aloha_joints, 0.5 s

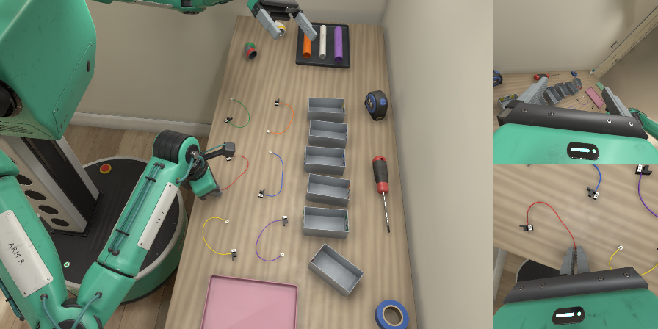R joints 48 43 -62 128 51 -91 -138, 484 -136 15, 29 16 -95, 50 -87 1, 7. L joints 43 42 -28 116 -104 45 18, 637 133 282, 58 -79 -18, -68 -59 42, 110. Torso joints 542. Camera 628 -607 828, -8 56 -82, 99 13 -1
[0.758, 0.739, -0.487, 2.019, -1.819, 0.794, 0.315, 1.00, 0.838, 0.747, -1.076, 2.229, 0.887, -1.596, -2.413, 0.06, 0.542]

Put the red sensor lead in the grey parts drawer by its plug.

[0.758, 0.739, -0.487, 2.018, -1.818, 0.793, 0.315, 1.00, 0.944, 0.670, -1.042, 2.238, 0.981, -1.714, -2.356, 0.00, 0.542]
